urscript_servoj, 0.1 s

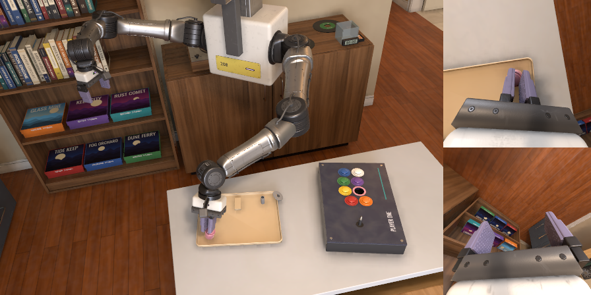R joints 115 56 -102 93 105 -97 122, 534 -360 1090, 1 2 -100, 100 7 2, 94. L joints 86 25 -97 56 -109 62 49, 757 240 879, 44 9 -89, 20 -98 0, 12. Torso joints 337. Base. Camera 1331 727 1860, -62 -43 -66, -50 86 -10
servoj([2.0147, 0.9801, -1.7880, 1.6211, 1.8275, -1.6912, 2.1304]) # right
rq_move(0) # right
servoj([1.4960, 0.4390, -1.6863, 0.9849, -1.8964, 1.0865, 0.8621]) # left
rq_move(222) # left
set_torso([0.337])
set_base([0.000, 0.000, 0.0000])

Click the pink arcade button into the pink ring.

servoj([1.5029, 0.4412, -1.6843, 0.9893, -1.8937, 1.0936, 0.8613]) # left
rq_move(201) # left
set_base([0.000, 0.000, -0.0004])
